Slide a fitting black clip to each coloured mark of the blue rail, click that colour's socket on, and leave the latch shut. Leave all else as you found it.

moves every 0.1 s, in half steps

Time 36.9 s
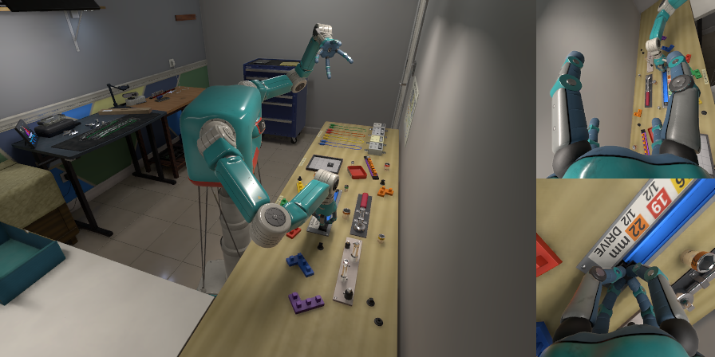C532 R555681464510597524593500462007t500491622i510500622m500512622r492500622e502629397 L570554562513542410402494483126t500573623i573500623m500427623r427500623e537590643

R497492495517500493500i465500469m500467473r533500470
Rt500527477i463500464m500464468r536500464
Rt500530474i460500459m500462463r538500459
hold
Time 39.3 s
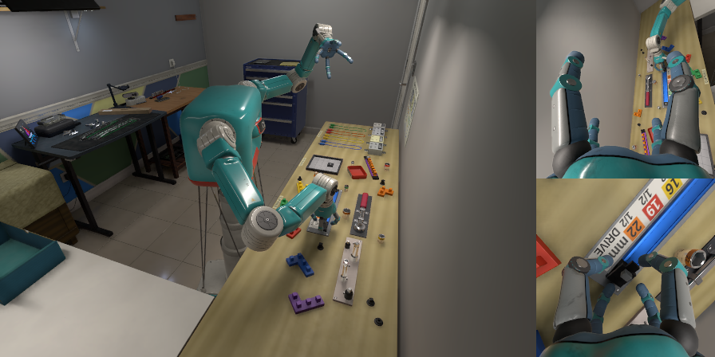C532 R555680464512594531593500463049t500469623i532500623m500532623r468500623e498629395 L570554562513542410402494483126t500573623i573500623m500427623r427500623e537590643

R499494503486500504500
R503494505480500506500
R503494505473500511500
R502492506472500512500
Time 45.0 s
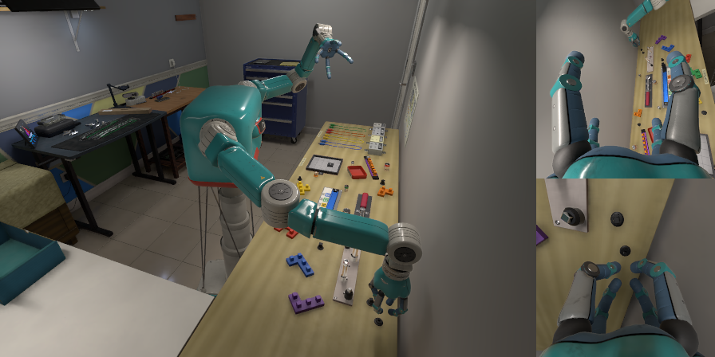C532 R577670366500600500557500418022t500482623i518500623m500518623r482500623e511609396 L570554562513542410402494483126t500573623i573500623m500427623r427500623e537590643

R499530498
R497514499
R497506499
hold
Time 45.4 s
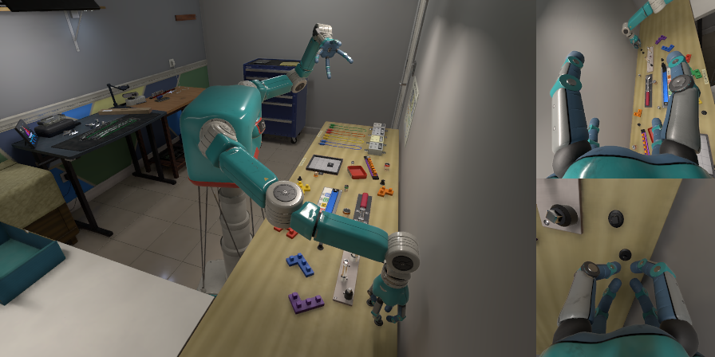C532 R577675366500600500557500418022t500482623i518500623m500518623r482500623e513611397 L570554562513542410402494483126t500573623i573500623m500427623r427500623e537590643

hold
hold
hold
hold
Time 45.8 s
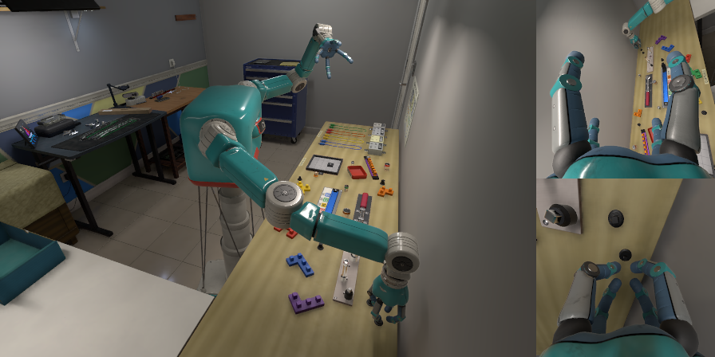C532 R577675366500600499557500418022t500482623i518500623m500518623r482500623e513612397 L570554562513542410402494483126t500573623i573500623m500427623r427500623e537590643

R498498501500498500500
R498502501500492500500
R499508503502482499500
R501512504502472499500
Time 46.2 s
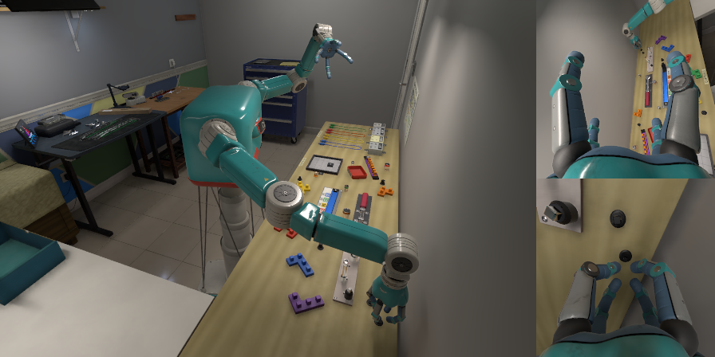C532 R577676366500600500563500422022t500482623i518500623m500518623r482500623e513612398 L570554562513542410402494483126t500573623i573500623m500427623r427500623e537590643

R499514506500468500500
R499516506500466500500
R500518507500466500500
R499518506500468500500
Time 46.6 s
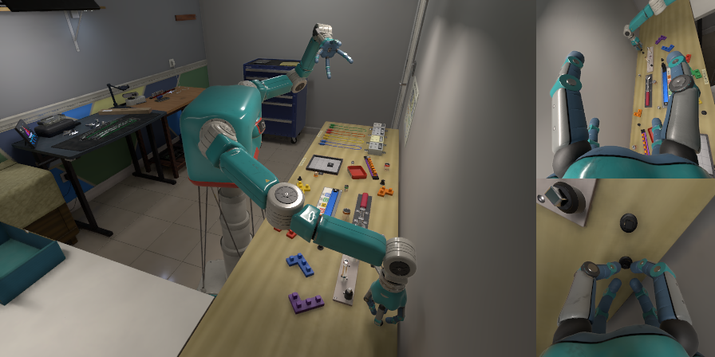C532 R577681367500600500580500441022t500482623i518500623m500518623r482500623e513614399 L570554562513542410402494483126t500573623i573500623m500427623r427500623e537590643

R499520503500480500500
R498522501500492500500
R498516501
R497508499
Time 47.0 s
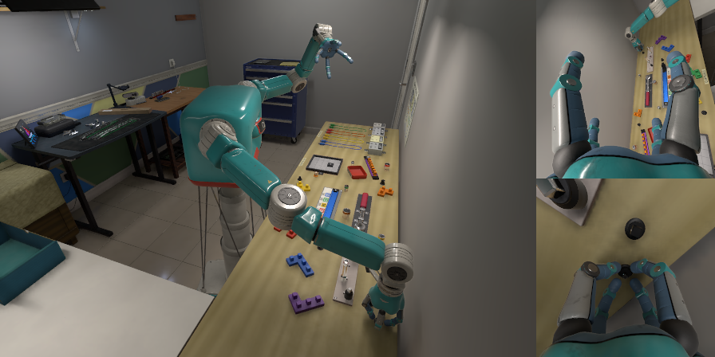C532 R577685368500600500586500449022t500482623i518500623m500518623r482500623e515616401 L570554562513542410402494483126t500573623i573500623m500427623r427500623e537590643

hold
hold
hold
R499500503
